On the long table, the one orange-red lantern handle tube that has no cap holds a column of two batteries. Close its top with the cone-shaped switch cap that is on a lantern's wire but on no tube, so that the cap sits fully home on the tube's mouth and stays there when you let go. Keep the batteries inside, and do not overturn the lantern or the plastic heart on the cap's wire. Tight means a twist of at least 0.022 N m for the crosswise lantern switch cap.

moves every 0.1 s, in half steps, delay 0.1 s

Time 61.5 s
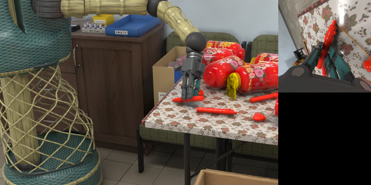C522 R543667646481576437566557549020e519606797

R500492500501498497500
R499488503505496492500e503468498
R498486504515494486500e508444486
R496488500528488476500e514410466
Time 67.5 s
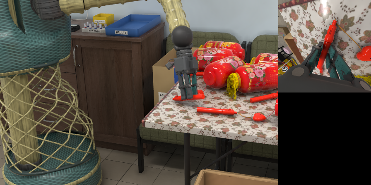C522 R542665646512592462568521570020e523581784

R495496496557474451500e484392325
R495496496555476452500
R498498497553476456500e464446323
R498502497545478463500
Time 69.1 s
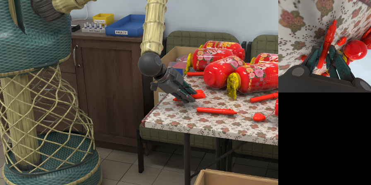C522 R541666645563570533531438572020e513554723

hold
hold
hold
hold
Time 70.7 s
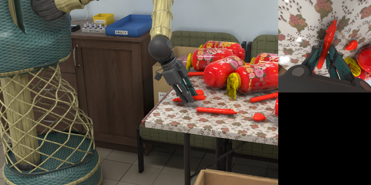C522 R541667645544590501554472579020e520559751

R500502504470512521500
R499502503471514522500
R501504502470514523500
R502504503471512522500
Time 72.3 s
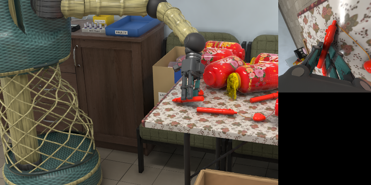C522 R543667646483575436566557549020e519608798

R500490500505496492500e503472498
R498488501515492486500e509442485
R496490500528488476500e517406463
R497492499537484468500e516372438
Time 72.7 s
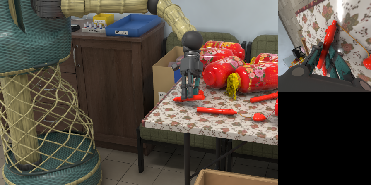C522 R543666646490579439568550554020e520601797

R496494498544480464500e513352410
R495494496547478462500
R496494498549478458500e495370358
R498496497553478456500
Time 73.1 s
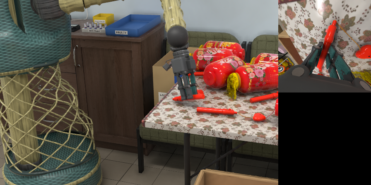C522 R542665645519592466567513573020e522572778

R498498497553476456500e473410326
R495498496551476457500
R495500496549476458500e459462326
R496502498541480463500
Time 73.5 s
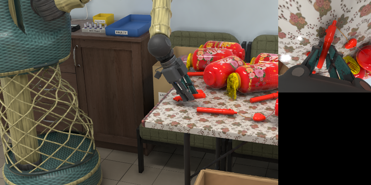C522 R542665645551586507550464579020e517552744

R498504497529486475500
R499504498516492488500
R498506504
R497500507
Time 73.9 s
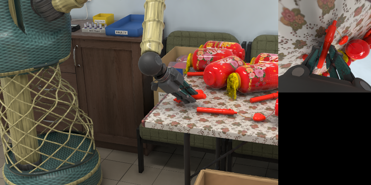C522 R542667644564570532532439572020e511550720

hold
R494498506497500499500
hold
hold
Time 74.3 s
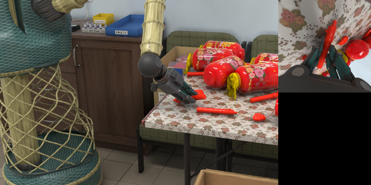C522 R541667644564570532532438572020e511549721

hold
hold
hold
hold
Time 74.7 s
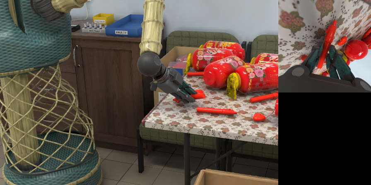C522 R541667645564570531532439572020e511550720

hold
R501502502
hold
R499500503496502500500
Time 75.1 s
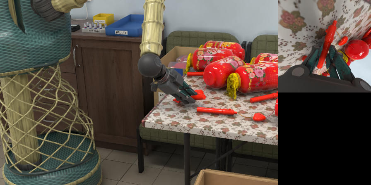C522 R541667644564570532532438572020e511551719

R499500503493504504500
R500500504487506510500
R500500504479508515500
R500500504475510520500
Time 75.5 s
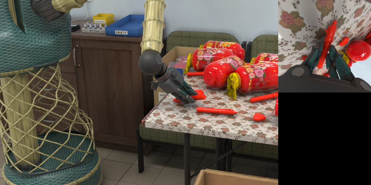C522 R541667645562574527536443574020e512551724

R500502504471512522500
R500502504471514522500
R500502504471514522500
R500502504470512523500
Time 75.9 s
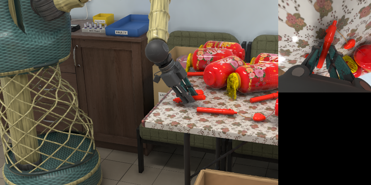C522 R541667645550586507550465579020e517552742

R499502503470512523500
R499502503470514521500
R499504503470514521500
R500504504470512523500
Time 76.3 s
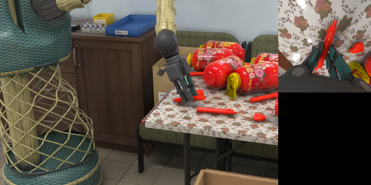C522 R542667645534593484562491578020e521559762

R502504503471512522500
R502504503471514522500
R501504502470514521500
R501504502470512521500
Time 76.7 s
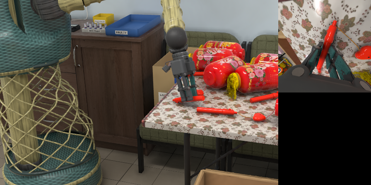C522 R542667646514592462568518571020e522571779

R501506502470512521500
R501506502470512521500
R501506502472512519500
R501506502477510516500
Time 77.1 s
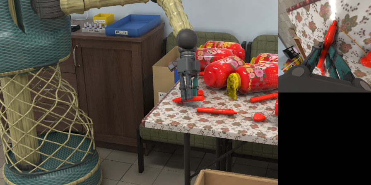C522 R542667646495583444569544558020e521590793

R500506500483506510500
R500506500490504504500
hold
hold
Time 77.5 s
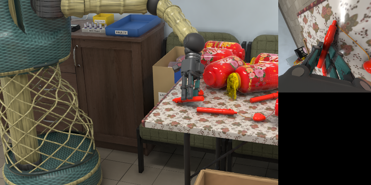C522 R543667646484574435566557548020e519605798

R498502501
R499498503499498498500
R499492503501496497500e498496508
R499488503505494492500e503466498
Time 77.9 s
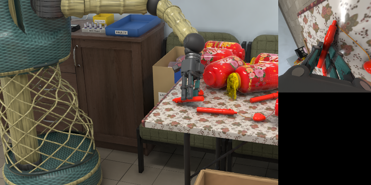C522 R543667646484574435566557549020e519604798

R498486501515492486500e513426483
R497488499529488475500e514412461
R496492498542482465500e515396432
R496494498549478458500e513368398
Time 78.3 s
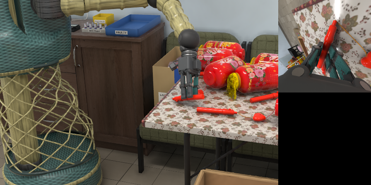C522 R542665646497582443568543559020e521592794

R495496496552476454500e505364370
R496494498552476454500
R496496498553476456500
R497496495553476456500e473420326
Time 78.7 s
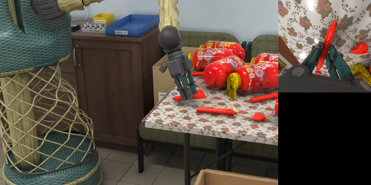C522 R542665646533592479563495578020e522565769

R497498495553476456500
R495500496548478459500
R496502498535484469500e465486374
R497504499522490479500
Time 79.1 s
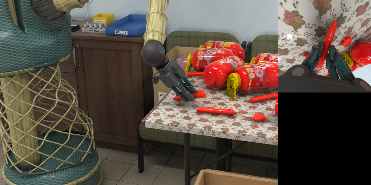C522 R541665645560577519540450576020e515551732

R499504503513494490500
R498504504
hold
hold
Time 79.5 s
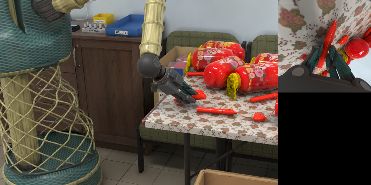C522 R542667644566569531531437571020e512551721

R495498508
hold
hold
R500500500
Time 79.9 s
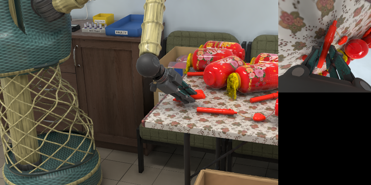C522 R541667645566569531531438572020e512551722

hold
R500502496
hold
hold
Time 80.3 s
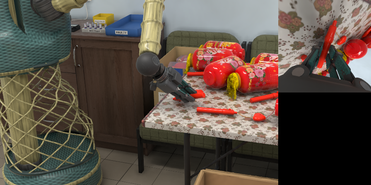C522 R541666645566569530531438572020e512552721

hold
R499496503
hold
R500500504
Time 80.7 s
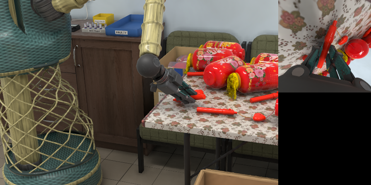C522 R541667644566569531532438572020e512552721

R500502504497500502500
R498502504491504505500
R498502504486506511500
R499504503480508517500
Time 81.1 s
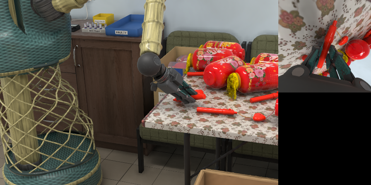C522 R541667644565571528533440573020e512551723

R502506503477510519500
R501506502475512520500
R500506500475512520500
R500506500472512519500
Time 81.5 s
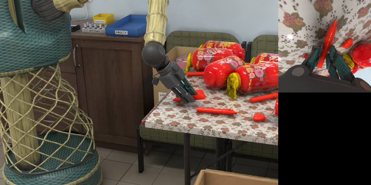C522 R541667645555582512546458578020e517553738

R499506503472512519500
R499506503472512519500
R498506501473512521500
R497506499473512521500
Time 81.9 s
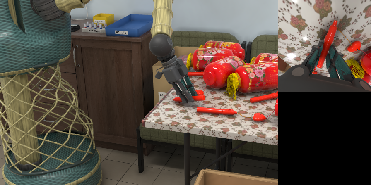C522 R542667645542590491558481579021e520557756

R498504501473510521500
R498506501473510521500
R500506500477510516500
R499504498481508512500
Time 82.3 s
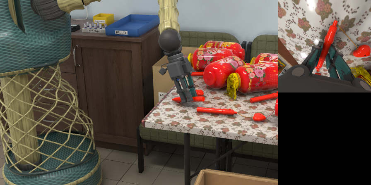C522 R541667646526592471565505576021e522566773

R499504498488504507500
hold
hold
hold
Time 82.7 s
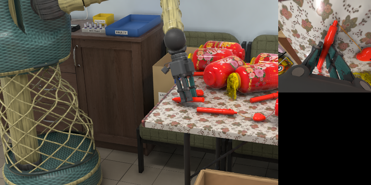C522 R542668645518591462568516572021e522571779

R499500498
R499498498
R499496494
R499492491501498497500
R498492485502496496500e502496480
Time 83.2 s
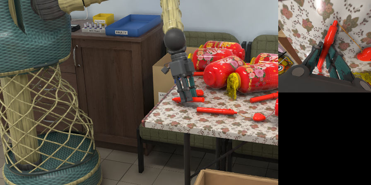C522 R541667645519591462567516572020e522571778

R496492479505496497500
R498492473505496497500
R497490469506494494500
R495490465506492494500
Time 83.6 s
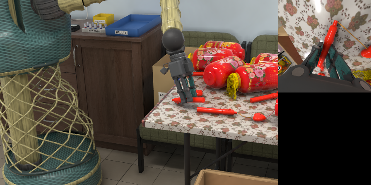C522 R541666640522591466566512574020e523569772

R495490461506492494500e499488444
R496492455506492494500e498492436
R498492452507490493500e496490432
R499492449509488495500
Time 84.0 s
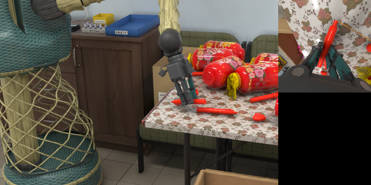C522 R540665631528592471561506579020e522566759

R501494448508488498500
R505496447507488503500
R507502451507490507500e495520442
R510506459508490514500
